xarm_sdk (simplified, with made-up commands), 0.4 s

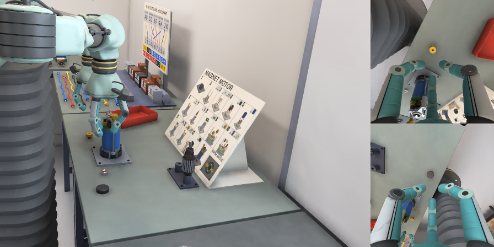R 378 -268 1000, 0 0 -100, -100 -2 0, 30, tips 0 -23 147, 20 11 147, -19 11 146. L 326 115 928, 0 -1 -100, 27 96 -1, 34, tips 0 25 147, 21 -12 147, -22 -12 147. Base. Camera 391 -1198 1378, 19 91 -36, 98 -18 8
right.set_servo_cartesian([377.7, -268.3, 1000.3, -179.9, 0.2, -88.9])
right.set_gripper_position(178)
right.move_thumb(0.0, -23.1, 146.7)
right.move_index(20.0, 11.3, 146.7)
right.move_middle(-19.4, 11.2, 146.3)
left.set_servo_cartesian([325.7, 114.7, 928.0, -179.7, 0.0, 164.3])
left.set_gripper_position(201)
left.move_thumb(0.0, 24.8, 146.5)
left.move_index(21.4, -12.3, 146.5)
left.move_middle(-21.7, -12.1, 146.6)
base.move(0.0, 0.0, 0.0)

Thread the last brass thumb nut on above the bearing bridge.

right.set_servo_cartesian([377.6, -268.1, 1000.4, -179.9, 0.2, -88.8])
right.move_thumb(0.0, -22.4, 146.2)
right.move_index(20.4, 11.4, 146.8)
right.move_middle(-18.8, 10.9, 146.1)
left.set_servo_cartesian([319.3, 125.2, 856.7, -180.0, 0.2, 181.1])
left.set_gripper_position(200)
left.move_thumb(0.0, 24.0, 146.3)
left.move_index(20.7, -11.8, 146.4)
left.move_middle(-21.8, -12.1, 146.5)
base.move(0.0, 0.1, 0.0)
